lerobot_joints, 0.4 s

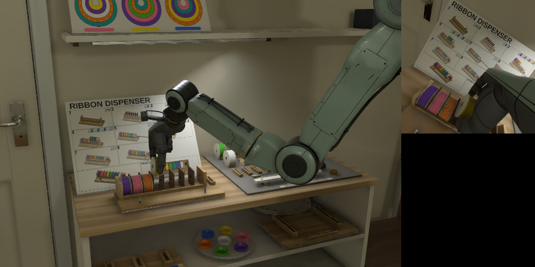R joints -24 22 96 -20 -86 40, 674 204 102, 3 10 -99, 95 -32 0, 34, tips 20 19 149, 19 91 150, 8 55 76, -13 52 68. Torso joints 672. Base. Camera -320 851 542, 74 -61 -28, -64 -77 0
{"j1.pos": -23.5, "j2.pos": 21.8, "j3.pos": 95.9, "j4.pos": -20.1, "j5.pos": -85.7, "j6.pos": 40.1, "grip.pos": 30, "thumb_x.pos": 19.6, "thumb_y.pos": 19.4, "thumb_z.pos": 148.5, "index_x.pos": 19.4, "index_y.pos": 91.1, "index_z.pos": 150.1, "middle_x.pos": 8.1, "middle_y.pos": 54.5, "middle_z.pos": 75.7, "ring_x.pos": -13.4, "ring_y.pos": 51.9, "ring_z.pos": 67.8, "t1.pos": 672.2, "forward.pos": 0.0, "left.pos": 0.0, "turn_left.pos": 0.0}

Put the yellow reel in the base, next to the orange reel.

{"j1.pos": -25.6, "j2.pos": 23.4, "j3.pos": 90.5, "j4.pos": -24.7, "j5.pos": -85.8, "j6.pos": 40.2, "grip.pos": 17, "thumb_x.pos": 20.5, "thumb_y.pos": 33.1, "thumb_z.pos": 146.7, "index_x.pos": 21.5, "index_y.pos": 77.3, "index_z.pos": 148.2, "middle_x.pos": 8.1, "middle_y.pos": 54.6, "middle_z.pos": 75.8, "ring_x.pos": -13.3, "ring_y.pos": 51.2, "ring_z.pos": 68.1, "t1.pos": 672.2, "forward.pos": 0.0, "left.pos": 0.0, "turn_left.pos": 0.0}
